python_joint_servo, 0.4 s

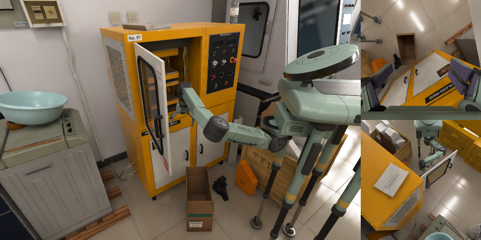R joints -35 111 79 92 74 102 -158, 735 -108 966, 6 8 -100, 99 14 7, 120. Torso joints 582. Camera 517 884 1600, 19 -84 -51, -98 -21 -2
arm.servo_j([-0.610, 1.933, 1.371, 1.598, 1.289, 1.787, -2.750])
arm.gripper.move(0.120)
torso.move(0.582)

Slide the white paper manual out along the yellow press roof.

arm.servo_j([-0.612, 1.934, 1.378, 1.602, 1.288, 1.779, -2.751])
torso.move(0.602)
